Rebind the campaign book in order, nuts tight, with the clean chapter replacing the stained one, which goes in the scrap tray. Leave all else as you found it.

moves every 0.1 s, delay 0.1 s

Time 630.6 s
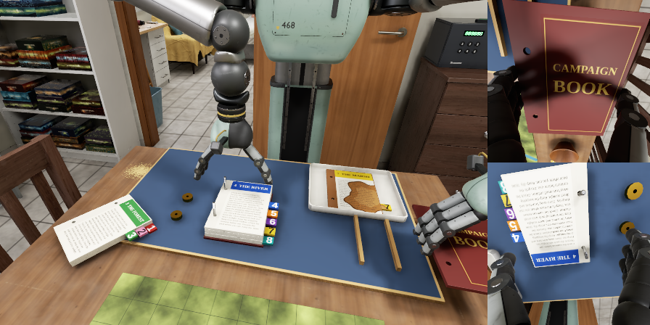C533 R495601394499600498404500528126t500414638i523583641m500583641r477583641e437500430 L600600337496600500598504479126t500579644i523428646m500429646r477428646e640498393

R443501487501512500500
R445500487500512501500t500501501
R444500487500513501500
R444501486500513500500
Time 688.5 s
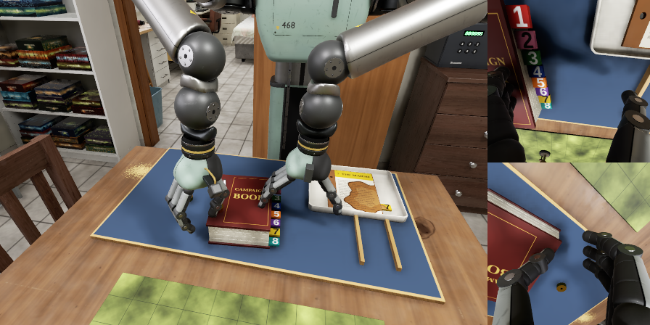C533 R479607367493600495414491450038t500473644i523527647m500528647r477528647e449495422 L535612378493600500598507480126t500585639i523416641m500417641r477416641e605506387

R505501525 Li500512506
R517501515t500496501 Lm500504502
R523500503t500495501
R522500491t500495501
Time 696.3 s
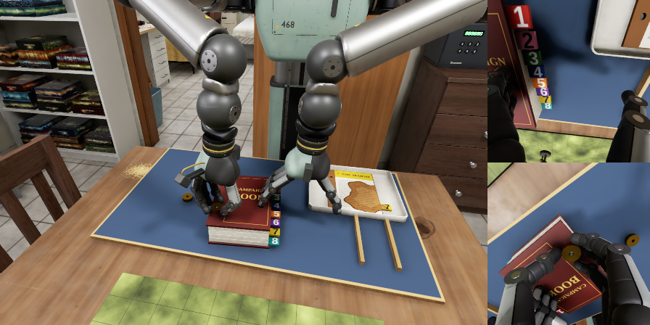C533 R490608374493600505425492566032t500480644i523514645m500529647r477515645e451503420 L535612379493600500598507480126t500585639i523417641m500417641r477417641e604506387

Rt500487501m500501500r500507501
Rt500490501i500504501m500498500
Rm500497500 Li500513505r500504502
R500500500m500497500r500501500e504498498
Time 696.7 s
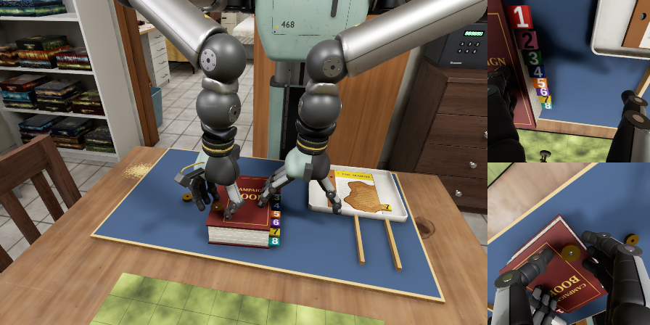C533 R490608374494600505425492566047t500469644i523526646m500533647r477526646e450503420 L535612379493600500598506480126t500585639i523417641m500417641r477417641e604506387

Rt500496501m500497500r500501500e505494498
Rt500498501m500497500 Lm500503502
R501500501500485500500t500500501
R501501502500463500500t500501501e503495499
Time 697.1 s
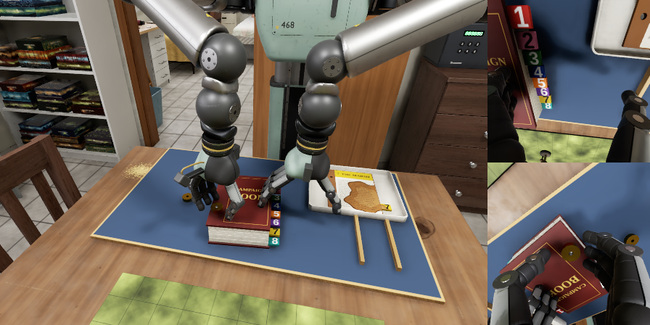C533 R490607374494600505425492566047t500465645i523528647m500529647r477528647e451501420 L535612379493600500598507480126t500585639i523417641m500417641r477417641e604506387

R501501503500449500500t500503501
R501501504500444501500t500503501
R500501503500444501500t500503501
R499501503501444501500t500503500
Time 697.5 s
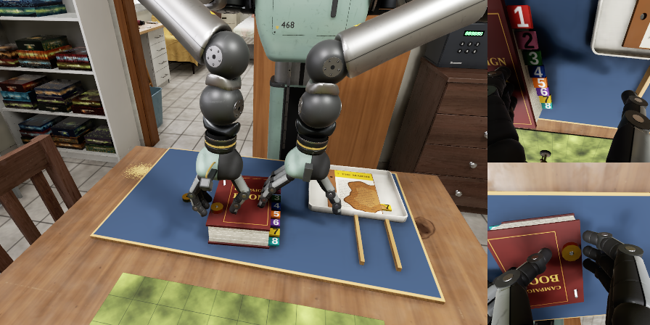C533 R490607375492600500400492504043t500467645i523528647m500528647r477528647e451497421 L535612379493600500598507480126t500585639i523417641m500417641r477417641e604506387

R498502503501459501500t500503500
R499502502500481500500
Li500512506
Rt500501500
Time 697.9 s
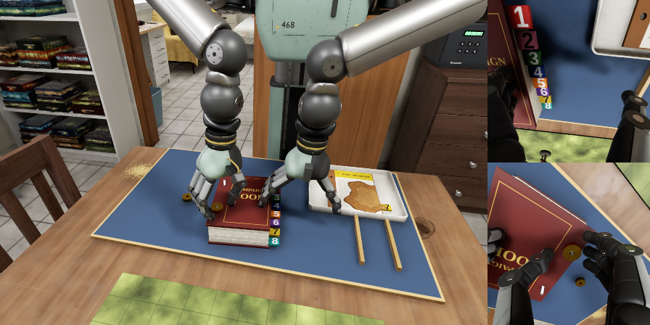C533 R490607376493600496414492449040t500470645i523528647m500528647r477528647e451493422 L535612379493600500598507480126t500585639i523417641m500417641r477417641e604506387

Rt500502500i500499500
Rt500505500i500496500m500496500r500496500
R498502501t500508500i500492500m500492500r500493500 Lr500504503
Rt500511500i500490500m500490500r500490500
